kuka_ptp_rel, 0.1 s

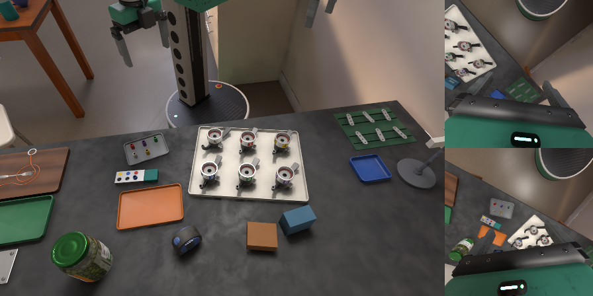R joints 24 123 -27 118 117 -77 10, 366 -548 308, 0 0 -100, 0 100 0, 110. L joints 102 -4 -83 61 -83 101 -113, 625 -126 338, 0 0 -100, 0 100 0, 110. Torso joints 583. Camera 902 -853 655, -41 46 -79, 74 67 0

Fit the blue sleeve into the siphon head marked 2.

R: PTP_REL {A1 0.02, A2 -0.03, A3 -0.10, A4 -0.10, A5 0.05, A6 -0.05, A7 -0.10}
R: GRIP(105.0)
L: PTP_REL {A1 0.00, A2 0.01, A3 -0.01, A4 0.05, A5 0.06, A6 0.10, A7 0.06}
L: GRIP(107.0)
